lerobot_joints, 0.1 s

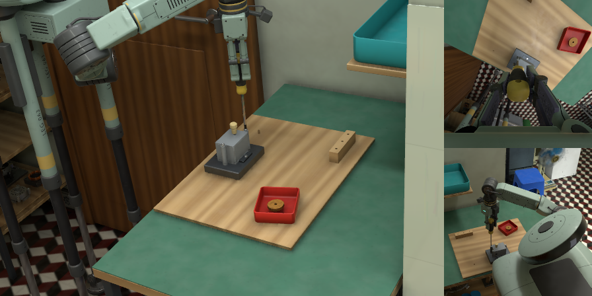R joints 54 117 -68 103 -58 103 28, 649 39 258, 0 0 -100, 48 -88 0, 31. Torso joints 611. Base. Camera 1503 -1283 1008, -49 70 -52, 85 52 -11
{"j1.pos": 54.3, "j2.pos": 117.2, "j3.pos": -68.3, "j4.pos": 102.5, "j5.pos": -57.9, "j6.pos": 102.7, "j7.pos": 28.4, "grip.pos": 26, "t1.pos": 611.0, "forward.pos": 0.0, "left.pos": 0.0, "turn_left.pos": 0.0}

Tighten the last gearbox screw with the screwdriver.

{"j1.pos": 54.6, "j2.pos": 117.2, "j3.pos": -68.8, "j4.pos": 103.0, "j5.pos": -58.2, "j6.pos": 102.1, "j7.pos": 59.4, "grip.pos": 0, "t1.pos": 611.8, "forward.pos": 0.0, "left.pos": -0.2, "turn_left.pos": 0.0}
